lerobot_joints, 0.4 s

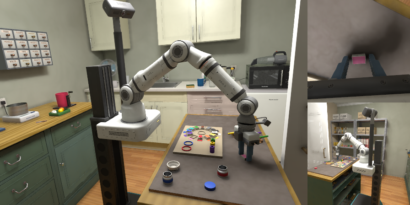R joints 15 52 83 0 45 -44, 665 -158 29, 0 0 -100, 49 -87 -1, 46. Torso joints 560. Base. Camera 586 -1019 486, -35 91 -24, 94 34 -7
{"j1.pos": 14.8, "j2.pos": 51.8, "j3.pos": 83.3, "j4.pos": 0.3, "j5.pos": 45.2, "j6.pos": -44.1, "grip.pos": 42, "t1.pos": 559.8, "forward.pos": 0.0, "left.pos": 0.0, "turn_left.pos": 0.0}

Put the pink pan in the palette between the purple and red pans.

{"j1.pos": 14.7, "j2.pos": 51.8, "j3.pos": 83.2, "j4.pos": 0.2, "j5.pos": 45.2, "j6.pos": -44.1, "grip.pos": 25, "t1.pos": 559.8, "forward.pos": 0.0, "left.pos": 0.0, "turn_left.pos": 0.0}
